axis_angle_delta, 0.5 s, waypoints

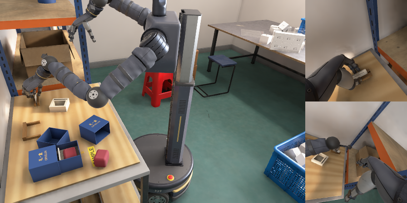R 440 40 313, 0 0 -100, 100 0 0, 96, tips 15 -12 123, 21 106 124, 4 106 125, -13 107 122, -28 104 102. L 681 185 56, 11 -22 -97, -90 -43 0, 17, tips 15 -31 124, 24 -63 125, 6 -63 125, -10 -40 66, -21 -39 60. Base. Camera 82 1177 676, -1 -84 -54, -100 -1 4

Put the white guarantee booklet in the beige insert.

right position: 0.0 0.0 0.0
left position: 0.0 0.0 0.0; gripper: 0.5; thumb: 0.0 -0.6 0.0; index: 0.0 0.7 0.0; middle: 0.0 0.7 0.0; ring: 0.0 0.0 -0.1; little: 0.0 0.0 0.0
base: 0.0 0.0 0.0
